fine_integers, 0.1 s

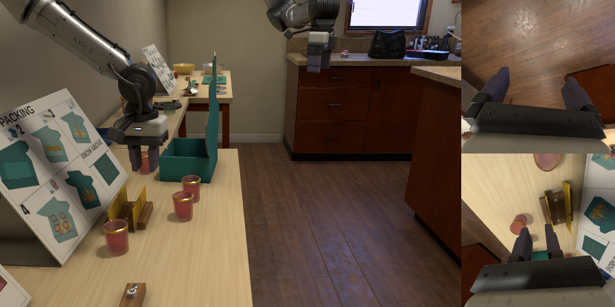R 228 -431 954, 0 0 -100, -92 -40 0, 26. L 412 178 1104, 0 0 -100, 0 100 0, 94. Base. Camera 753 -1000 1256, -45 82 -35, 87 49 1
22842,-43092,95350,-26242,17245,14,2616,41208,17767,110436,8,-31415,9,9400,0,0,0

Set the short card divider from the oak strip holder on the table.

21053,-44844,94361,-27091,15859,12,2616,41208,17773,110437,8,-31417,-1,9400,-6,25,0
